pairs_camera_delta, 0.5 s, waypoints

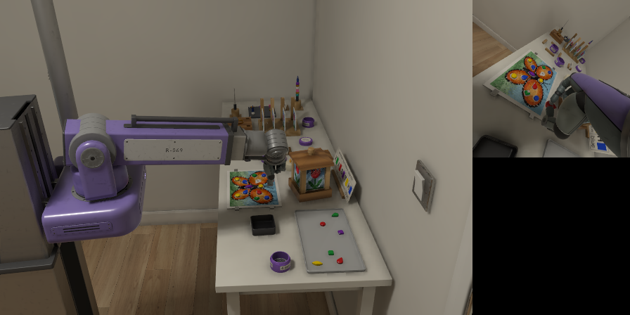R 112 82 1495, 5 88 48, 3 -48 88, 0, tips 18 34 105, 19 59 104, 7 33 70, -8 29 65, -17 31 57. Camera 887, -4 -88 -47

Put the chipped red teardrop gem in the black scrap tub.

position x=-29 y=+67 z=-54 rotation rx=-2.4 ry=-38.8 rz=-20.0 thumb thumb_x=+0 thumb_y=+5 thumb_z=-3 index index_x=+1 index_y=-6 index_z=-4 middle middle_x=+0 middle_y=+0 middle_z=+1 ring ring_x=+0 ring_y=+0 ring_z=-1 little little_x=+0 little_y=+0 little_z=+1
